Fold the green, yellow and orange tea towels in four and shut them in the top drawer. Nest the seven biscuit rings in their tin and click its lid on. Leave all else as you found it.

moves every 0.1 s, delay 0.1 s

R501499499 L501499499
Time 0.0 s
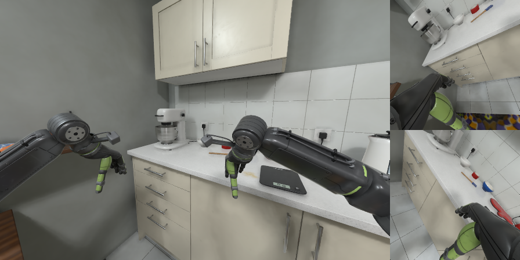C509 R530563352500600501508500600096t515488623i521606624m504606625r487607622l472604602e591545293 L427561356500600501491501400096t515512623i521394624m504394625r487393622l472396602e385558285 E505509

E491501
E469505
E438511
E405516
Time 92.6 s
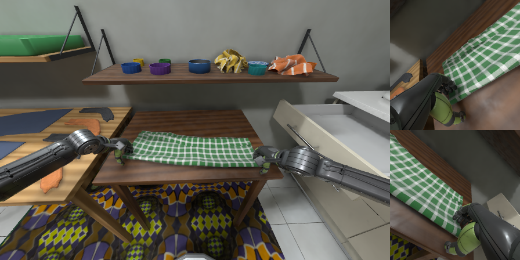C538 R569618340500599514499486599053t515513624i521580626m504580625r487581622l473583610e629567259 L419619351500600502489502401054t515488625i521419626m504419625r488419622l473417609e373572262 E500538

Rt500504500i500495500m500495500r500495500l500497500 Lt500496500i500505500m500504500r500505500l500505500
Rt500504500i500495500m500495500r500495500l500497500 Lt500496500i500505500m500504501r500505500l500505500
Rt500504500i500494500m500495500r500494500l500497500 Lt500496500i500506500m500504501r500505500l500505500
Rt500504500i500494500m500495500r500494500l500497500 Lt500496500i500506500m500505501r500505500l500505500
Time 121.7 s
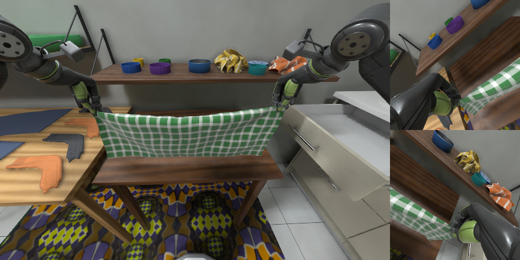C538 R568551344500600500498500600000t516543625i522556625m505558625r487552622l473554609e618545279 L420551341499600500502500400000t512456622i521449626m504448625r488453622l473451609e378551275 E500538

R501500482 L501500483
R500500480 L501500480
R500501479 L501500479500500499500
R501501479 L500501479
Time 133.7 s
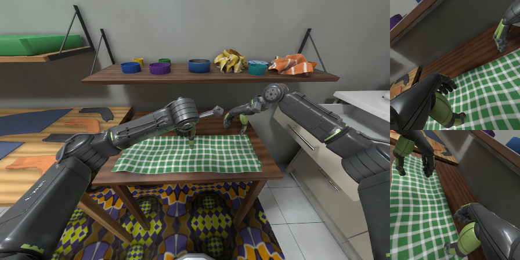C538 R543592369495600496425499566059t515510624i521584625m504584625r487585622l472587610e604563294 L497592350507600503524501403060t515491624i521416625m504415626r487415622l472413609e425569308 E500538

R490499500499491501500 L529499494e524479506
R493499499499493500500 L521499495500498499500e516485503
R496498500500496500500 L511499497e508492501
R497499499 L503498498500500499500e502496501
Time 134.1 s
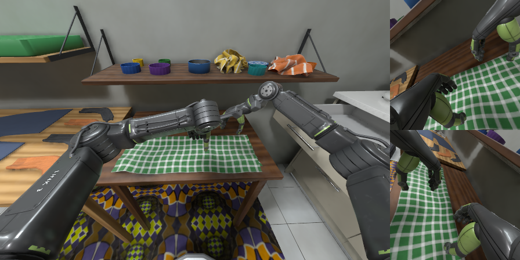C538 R540593369495600493417500556059t515510624i521584625m504584625r487585622l472587610e599564297 L508593348508600503527500404060t515491624i521416625m504415626r487415622l472413609e435562311 E500538

L499500499
hold
hold
hold
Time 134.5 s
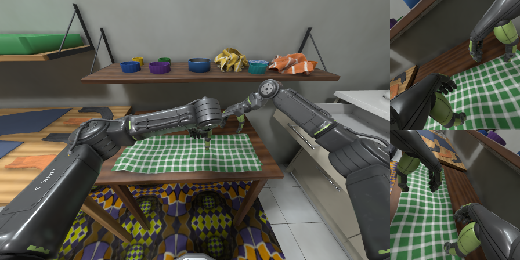C538 R539591369494600493417499556059t515510624i521584625m504584625r487585622l472587610e598563298 L509591348508600502527500404060t515491624i521416625m504415626r487415622l472413609e436558311 E500538

hold
R499500500 L498499499
hold
hold
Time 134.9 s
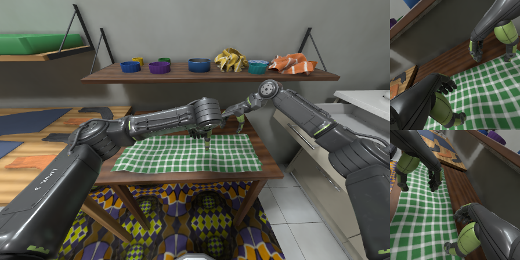C538 R539592370494600493417499556059t515510624i521584625m504584625r487585622l472587610e598563298 L509591348508600502527500404060t515491624i521416625m504415626r487415622l472413609e436559311 E500538

hold
B500498502
B499494509
B497487520
B495480531
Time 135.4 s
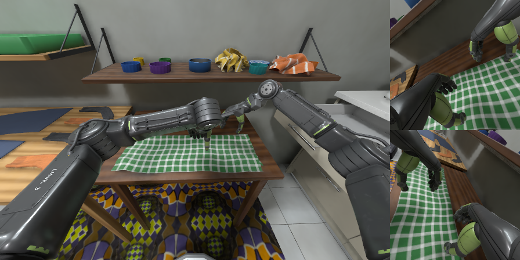C538 R540592370495600493417499556059t515510624i521584625m504584625r487585622l472587610e599563298 L509591347509600502527500404060t515491624i521416625m504415626r487415622l472413609e436559311 E500538

B494473540
B493467549
R501499499 B493461557
B492457564
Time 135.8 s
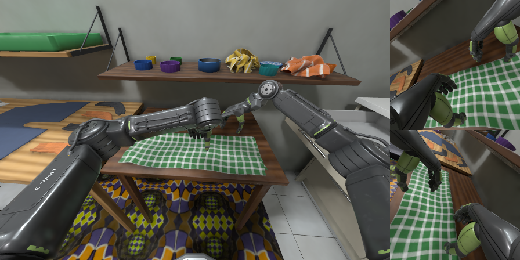C538 R540592370495600493417499556059t515510624i521584625m504584625r487585622l472587610e599563298 L509591347509600502527500404060t515491624i521416625m504415626r487415622l472413609e436559311 E500538

B492453570
B491450575
B491448579
B491447580
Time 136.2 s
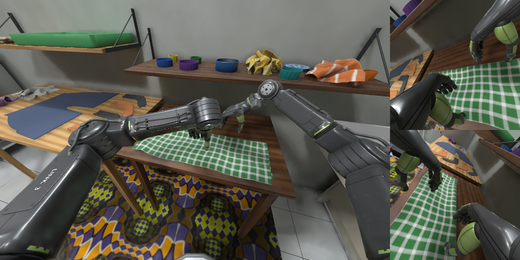C538 R540592370495600493417499556059t515510624i521584625m504584625r487585622l472587610e599563298 L509591348509600502527500404060t515491624i521416625m504415626r487415622l472413609e436559311 E500538

B491446580
B491447579
B491449576
B491451573
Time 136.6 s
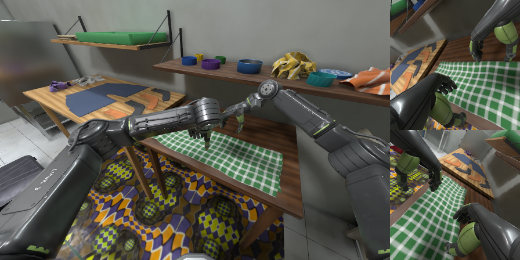C538 R539592370494600493417499556059t515510624i521584625m504584625r487585622l472587610e598563298 L509591348509600502527500404060t515491624i521416625m504415626r487415622l472413609e436559311 E500538

B492454568
B493459562
B493464554
B493469546
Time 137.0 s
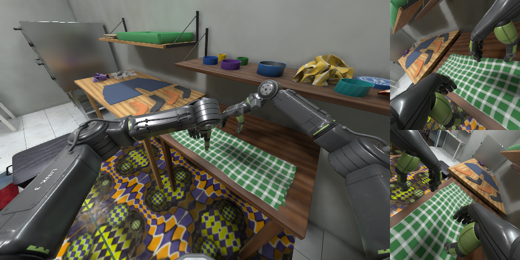C538 R539592370494600493417499556059t515510624i521584625m504584625r487585622l472587610e597563298 L508591348508600502527500404060t515491624i521416625m504415626r487415622l472413609e435559311 E500538

B495476536
B496483526
B498490516
hold
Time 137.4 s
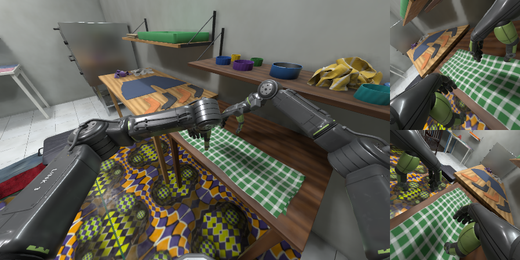C538 R539592370494600493417499556059t515510624i521584625m504584625r487585622l472587610e597563298 L508591348508600502527500404060t515491624i521416625m504415626r487415622l472413609e435559311 E500538

hold
hold
hold
hold
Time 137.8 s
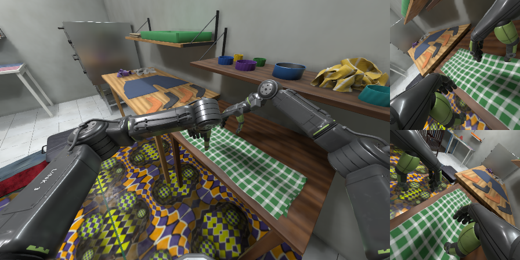C538 R539592370495600493417499556059t515510624i521584625m504584625r487585622l472587610e598563298 L508592348509600502527500404060t515491624i521416625m504415626r487415622l472413609e436559311 E500538

hold
hold
R499499499
R499503499 L500502500
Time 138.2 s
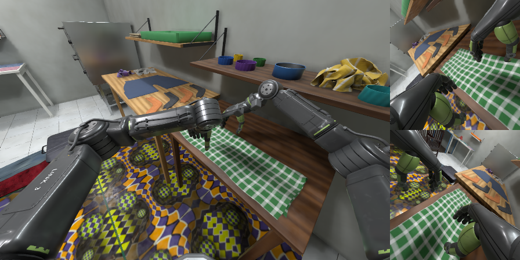C538 R539592370494600493417499556059t515510624i521584625m504584625r487585622l472587610e598563298 L509591347508600502527500404060t515491624i521416625m504415626r487415622l472413609e436559311 E500538

R500507498501500501500 L501507500e499496500
R500512498502501502500 L502511501e500494500
R500515498502501503500 L503513502
R500519498502501504500 L504517503
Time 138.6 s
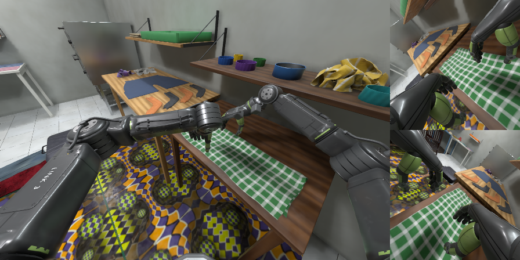C538 R540596369492600495417497556059t515510624i521584625m504584625r487585622l472587610e600565297 L510595348508600502527500404060t515491624i521416625m504415626r487415622l472413609e436557311 E500538

R501520499503501504500 L504518503500501500500
R501521499503501503500 L504519503
R501519499503501503500 L505517504
R505517502502501503500 L506516505
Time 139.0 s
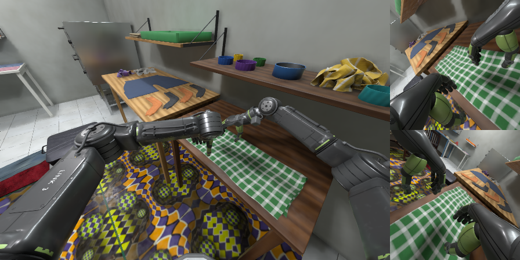C538 R540605369487599499419490557059t515510624i521584625m504584625r487585622l472587610e602571293 L512603350508600502526500403060t515491624i521416625m504415626r487415622l472413609e438561311 E500538

R508515505 L508514507
R512510508500501500500 L511511509e512503500
R514505511500500499500 L513508510e514500500
R516502512499500498500 L513505510
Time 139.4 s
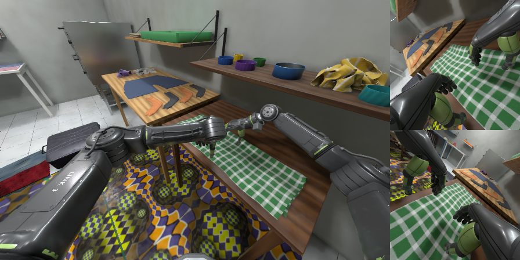C538 R545611373485599500419488558059t515510624i521584625m504584625r487585622l472587610e603575292 L516609354508600502526500403060t515491624i521416625m504415626r487415622l472413609e442564311 E500538

R515502512499500498500 L512505510
R514503512499500498500 L512506510e515509498
R513505510498500497500 L511507508
R508506506497500495500 L506509504
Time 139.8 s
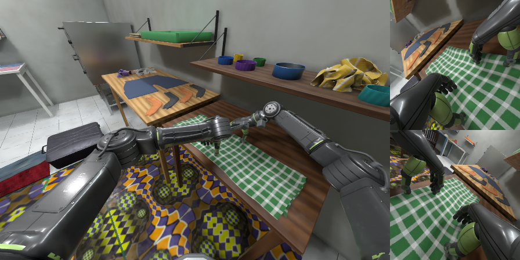C538 R551613378488599498419491558059t515510624i521584625m504584625r487585622l472587610e599574295 L522612359508600502526500403060t515491624i521416625m504415626r487415622l472413609e449566311 E500538

R502507502497499495500 L501509501
R498506500498499496500 L499508499
R498505499498500497500 L499506499
R499502499499500498500
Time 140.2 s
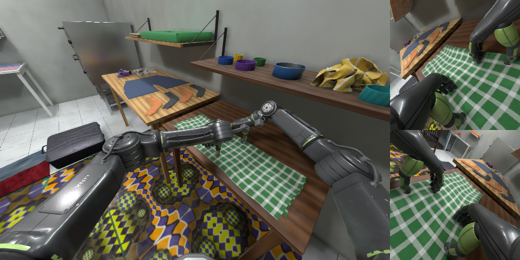C538 R553616379494600494418498557059t515510624i521584625m504584625r487585622l472587610e595573298 L523616359508600502526500403060t515491624i521416625m504415626r487415622l472413609e451568310 E500538

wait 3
L499499499
hold
R499498499
hold
hold
R499499498 L499499499
R499501498 L499501499
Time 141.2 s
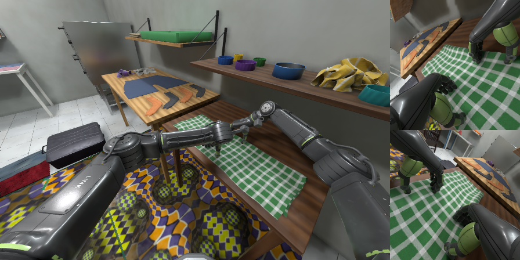C538 R553617379495600493418500557059t515510624i521584625m504584625r487585622l472587610e594573298 L523617359508600502526500403060t515491624i521416625m504415626r487415622l472413609e451569310 E500538

R499502499 L499503499
R498503499 L500503499
R498503499 L500504499
R499503499
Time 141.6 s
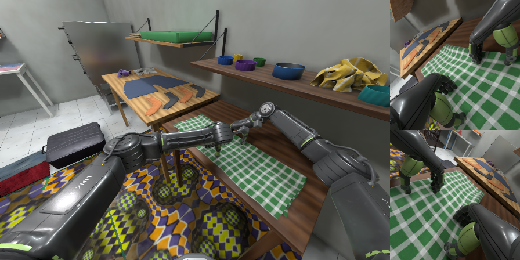C538 R552618379495600493418500557059t515510624i521584625m504584625r487585622l472587610e594574298 L523618360508600503526501403060t515491624i521416625m504416625r487415622l472413609e451570310 E500538

R499504498
R500504498m500502501
R500504498
hold
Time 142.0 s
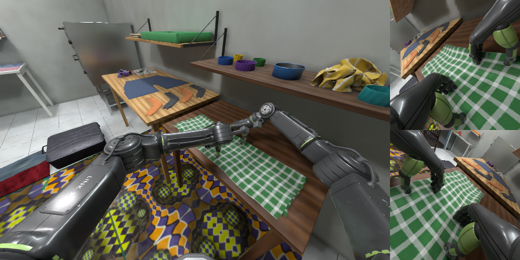C538 R552618380494600494418499558059t515510624i521584625m504583625r487585622l472587610e594574299 L523618360508600503526501404060t515491624i521416625m504416625r487415622l472413609e452570310 E500538

Rm501502501
hold
Rm501503502
Lt500499501
Rt500499500 Lm501499502
Rt500505500i500495500m500496501r500495500l500497500 Lt500494500i500505500m500504501r500505500l500504500
Rm500495500 L500504499t500496500
Rt500505500i500495500r500495500l500497499 Li500505500m500505500r500505500l500504500
Rt500504500i500495500m500495500r500495500l500497499 Lt500496500i500505500m500505500r500505500l500504500
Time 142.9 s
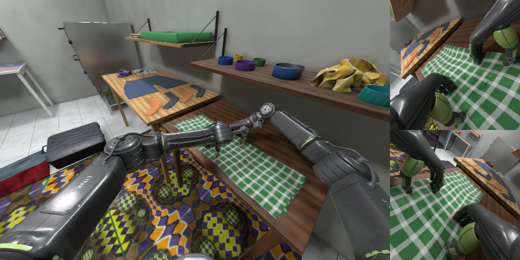C538 R552618380494600494418498558053t515512624i521580625m504582625r487582622l473584610e595574298 L523618360508600503526501404055t515488625i521420625m504417625r487419622l473416610e452570310 E500538

Rt500504500i500495500r500495500l500496500 L500503497i500505500r500505500l500504500
Rt500504500i500495500m500496501r500494500l500494500 Li500505500m500500501r500505500l500504500
Rt500504500i500495500m500496501r500494500l500494500 Lt500496500i500505500r500506500l500504500
Rt500505500i500495500m500496501r500494500l500495500 L499504498t500495500i500505500r500506500l500504500
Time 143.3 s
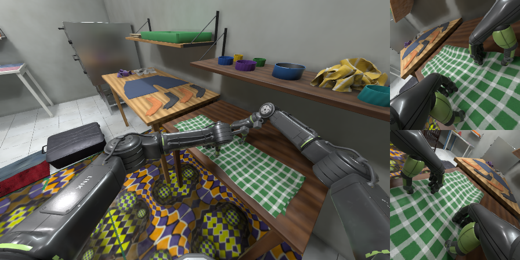C538 R552618380494600494418499557046t515515624i521574625m504578625r487576622l473579609e594574299 L523618360508600503526501403048t515486625i521425625m504420625r487425622l473421609e452570310 E500538

Rt500505500i500495500m500496500r500494500l500495500 Lt500495500i500505500m500499500r500506500l500504500
Rt500505500i500495500m500501500r500494500l500495500 Lt500495500i500505500r500506500l500504500
R501505499t500505500i500495500r500494499l500495500 Lt500495500i500505500r500506500l500504500
Rt500506500i500494500r500493499l500495500 Lt500494500i500505500r500506500l500504500
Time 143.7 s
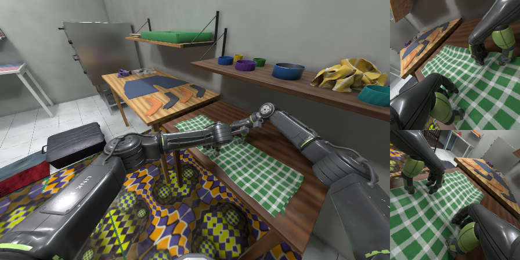C538 R552618380494600494418498557039t515518625i521570625m504575625r487569622l472573609e594574299 L523618360508600503526501403043t515483625i521431625m504419625r487432622l473425609e452570310 E500538

Rt500506500i500494500l500495500 Lt500494500i500505500r500506500l500504500
R501504499t500507500i500494500r500494500l500495500 Lt500493500i500505500m500500501r500506500l500505500
Rt500507500i500493500r500499500l500495500 Lt500493500i500505500r500506500l500505500
Rt500508499i500492499l500495500 Lt500492500i500506500r500506499l500505500
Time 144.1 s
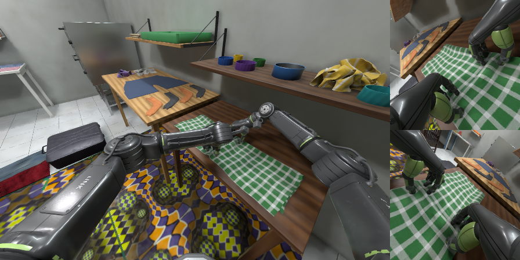C538 R552618380494600494418499557033t515522625i521564626m504576624r488565622l472566609e594574299 L523618360508600503526500403036t515479625i521438626m504418625r487440622l473431610e452570311 E500538

Rt500508499i500491499l500495500 L499504499t500492499i500506499r500506499l500506500
Rt500507500i500496499l500495500 Lt500491499i500506499r500506500l500506500
Rt500505500l500495500 L499503499t500492499i500506499r500505500l500506500
Rt500506500l500495500 Li500506500r500506500l500506500
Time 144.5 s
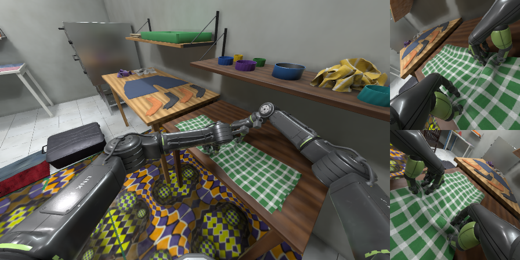C538 R552618380494600494418499557024t515529625i521560627m504576625r488565622l472559609e594574299 L523618360508600503526500403026t515472625i521443626m504419625r487447622l473439610e452570310 E500538

Rt499507500l501495500 Lt500494499i500506499l500506500
Rl501495500 L499504499t500494500i499508499l500506500
Rt499507499l500495500 Lt500494500i499503499l500506500
Rt500510497i500493498m500498500r500498499l499507500
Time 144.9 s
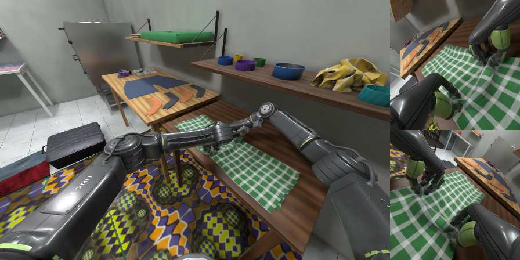C538 R552618380494600493418499557020t516533626i521560626m504577625r488565622l473553609e594574299 L523618360508600503526501403021t515468625i522446626m505420625r487452622l472446610e452570310 E500538

Rt501521492i499486496m500494500r500496499l500511500 Lt501485496i499510497m500504500r500489500l500491499
Rt503530486i499481493m500491499r500495498 Lt503474490i499517494m500508499
Rt503527486i499482492m500492498 L499504498t504467484i498522491m500511498l500492500
Ri498482492r500497499 Lt504470485i497522490m499509498r500498500l500498500
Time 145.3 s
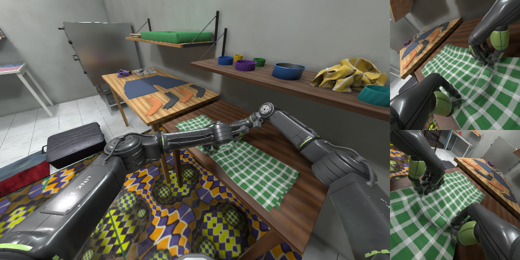C538 R552618380494600494418499557007t516543623i522556626m504573625r488562621l472561609e594574299 L523618360508600503526501403011t515461624i522448626m505423625r487445621l472442609e452570310 E500538

Rm500496499l500499500 Lt504471486l500501500
Ri497481492r500499500 Lm500504499r500501500l500502500
Rt504524488r500499500
L499504498i496523489
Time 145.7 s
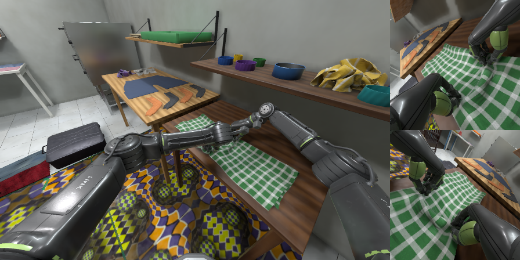C538 R552618379494600493418499557001t515545622i522557626m504566623r488560620l472561609e594574299 L524618360509600503526501403004t514458623i522447626m504430623r487443621l472441609e452570310 E500538

Rl500499500 Lr500501500
Ri491482493m500499500 Lm500503500
R501504499t504519490
Rt504519490m500499500l500499500 Ll500501500
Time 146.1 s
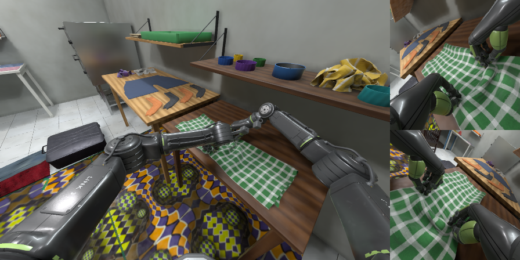C538 R552619379494600493418499557000t515551620i528555626m504566623r488559620l472560609e594574299 L523618360509600503526501403002t513456623i523447626m505431623r487444621l472442609e452570310 E500538

Ri493481492m500498500r500499500 Lt506475487
Rl500499500 L499504499m500502499r500501500
Rt506520489i494480491l500499500
Ri495479491 L499505498
hold
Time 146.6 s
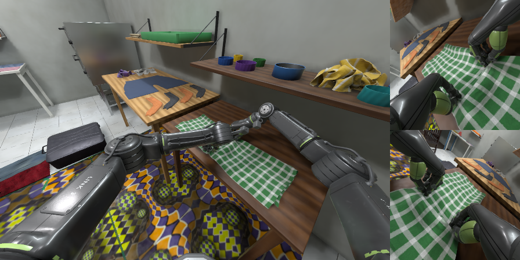C538 R552618380494600493418499557000t512552620i524555626m504565623r488560620l472559609e594575299 L524618360509600503526501403000t511453621i523447626m505434623r487444622l472443609e452570311 E500538

Rl501499500 Ll500501500
R502504499m500497499 L499504498
hold
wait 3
R502503498 L498502498500501500500
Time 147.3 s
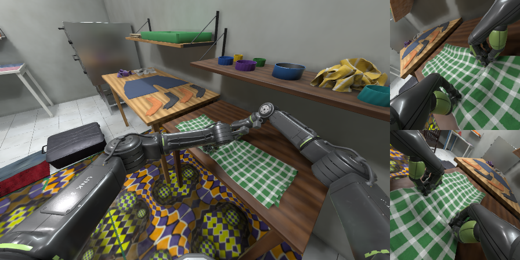C538 R552618380494600493418499557000t513552620i526554626m504565623r488559620l473558609e594574299 L524618360508600503526501404000t511453621i523447626m505434622r487444622l472444609e452570310 E500538

R501501497501501501500 L497501497501501500500
R500498496502501502500r500499500 L496498496502501501500
R498495495503501503500 L495495495504501501500
R497493495503502504500t506520489 L494493494505500501500
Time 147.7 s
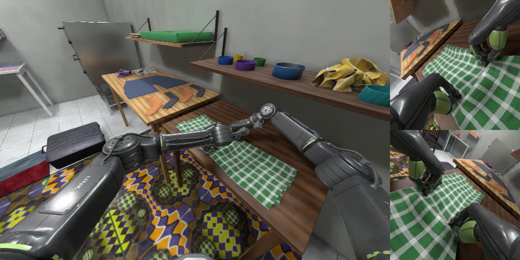C538 R551618378492600495419496558000t513552620i526554626m504565623r488559620l473558609e596575297 L523617359508600505525503403000t511450620i523448626m505433623r487445622l472444609e450570310 E500538

R497491495503502504500r500499500 L494492494504500502500t508482490
R497490495504502504500r500499500 L494491494504501502500
R496489494504502504500t506520489 L493490494505501501500
R495488493504502504500r500498500l500499500 L492489493505501501500t508485492
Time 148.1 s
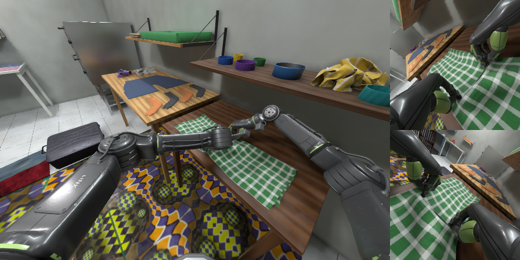C538 R549615376485599500421488560000t513553620i526554626m504565623r488558621l473558609e600577293 L521614357506599512524511404000t510446618i523450626m505432623r487445622l472444609e448569310 E500538

R493486493503502504500 L491487492504502501500
R492486493502502503500 L489487491503502501500
R491486492502502502500r500498499 L488487491503502501500
R491486492502503501500i493479491 L489487491
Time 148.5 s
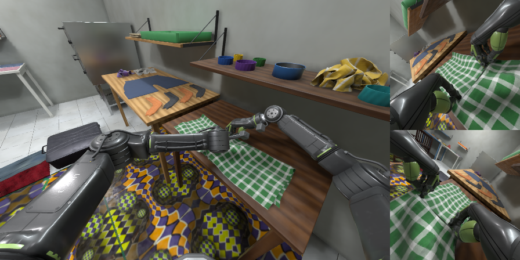C538 R546610374480598504423482561000t513553620i526554626m504566623r488557621l473557609e604577290 L517609354505598518522517404000t510446618i523450626m505432623r487445622l472444609e444567311 E500538

R491487491 L489487491501501501500
R491487492500502500500r500499500 L488487490500502501500e487492500
R491487492500502500500t507520489m500496499 L487488491500502500500e487490500
R491486492 L488488491501502500500i496520490
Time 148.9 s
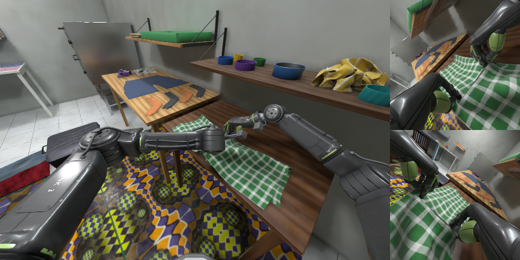C538 R541605370479598506425481563000t511553620i523555627m504566624r488556620l473557609e606576289 L513604351505598520519519404000t510446618i523450626m505432623r487445622l472444609e439564311 E500538

R491486492500502500500r500499500 L488488490
R492487493i496477490 L489488491500501500500
R493489494501502499500r500498500e502492500 L490490492500502500500
R494491495501502499500 L491492493
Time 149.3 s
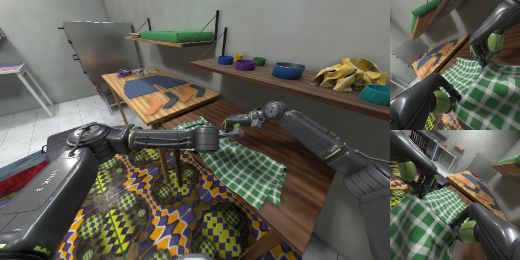C538 R537600367479598506426481565000t511553620i523555627m504566624r488556621l473557609e607574289 L509599348506598521518520404000t510446618i522450626m505432623r487445622l472444609e434561310 E500538

R496492497t508521489 L493493494500501501500
R499496498500501500500r500498499 L496496496
hold
Rm501495499l500499500 L498499499500500500500
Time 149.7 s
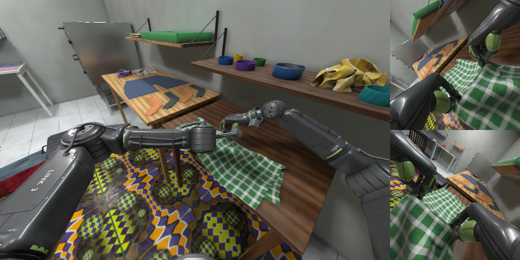C538 R536598365479598507427480566000t511553620i523555627m504566624r488554620l473557609e608572288 L507598347505598521516520403000t510446618i522450626m505432623r487445622l472444609e431560310 E500538

Rt508521488
hold
R501497500 L498498498
R501494500e500495500 L498495498e499496500
R501488500e500489500 L498489499e499490500
R501482501e500483500 L498483499e499485500
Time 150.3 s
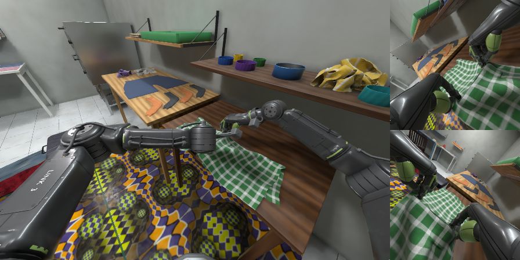C538 R536598365479598506427480566000t511553620i523555627m504566624r488553620l473556609e608572288 L507598346505598521516520403000t510446618i522450626m505432623r487445622l472444609e431559310 E500538

R502478501e500480500 L498479499e500481500
R502474500e500478501 L498475499e500478500
R501475500e500479501 L498475499e500479500
R501479500e499482501 L498479498e500482500
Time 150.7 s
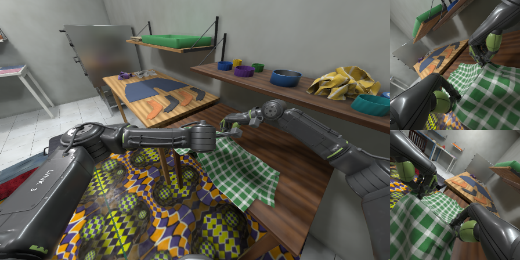C538 R536598365479598506427480566000t511553620i523555627m504566624r488553620l473556609e608571289 L507597347505598521516520403000t510446618i522450626m505431623r487445622l472444609e431559310 E500538

R501479500e499481500 L499481498e500481500
R502477500e500478500 L499479499e500479500
R502475501e500477500 L498477499e499478500
R501476500e500478500 L498477498e499478500
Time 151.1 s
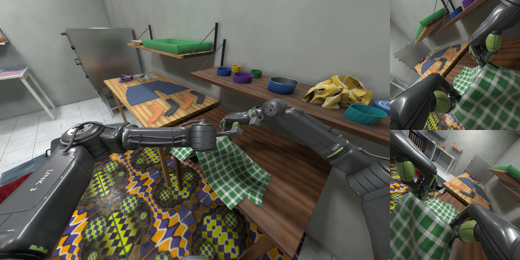C538 R536597365479598506427480566000t511553620i523555627m504566624r488553620l473556609e608572288 L507596346505598521516520403000t510446618i522450626m505431623r487445622l472444609e431559310 E500538

R501476500e500478501 L498477498e499478500
R501480500e500482500 L498481499e499482500
R502481500e499483500 L498483499e499483500
R501478500e499479500 L498479498e499480500
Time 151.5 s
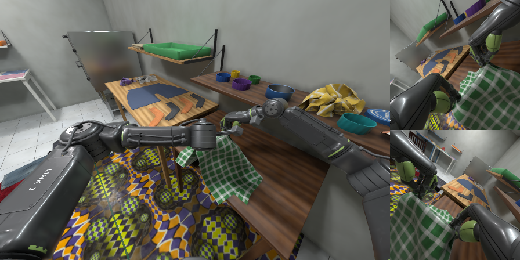C538 R536596365479598506427480566000t511553620i523555627m504566624r488553620l473556609e608571288 L507595346505598521516520403000t510446618i522450626m505431623r487445622l472444609e431559310 E500538

R501475501e499476501 L498476498e499478500
R501474500e500476501 L498476498e500477500
R501478500e500480501 L498480499e500480500
R502482500e499484500 L498483499e500485500
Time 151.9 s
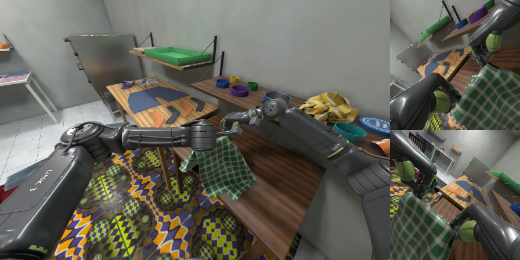C538 R535596365479598506427480566000t511553620i523555627m504566624r488553620l473556609e608571288 L507596346505598521516520403000t510446618i522450626m505431623r487445622l472444609e431559310 E500538

R502480500e499482500 L498481498e500483500
R501477501e499478501 L498478498e499478500
R501478501e499479501 L498480498e499479500
R501483500e500481500 L498484499e499483500
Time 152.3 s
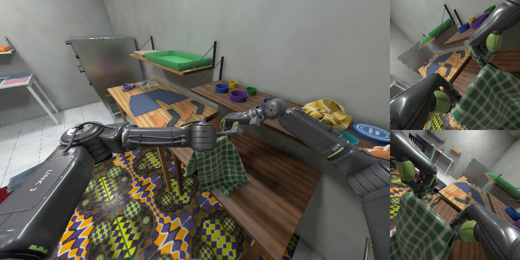C538 R536597365479598506427480566000t511553620i523555627m504566624r488553620l473556609e608572288 L507596346505598521516520403000t510446618i522450626m505431623r487445622l472444609e431559310 E500538

R501488500e500486500 L498490499e499488500
L498496498
hold
hold
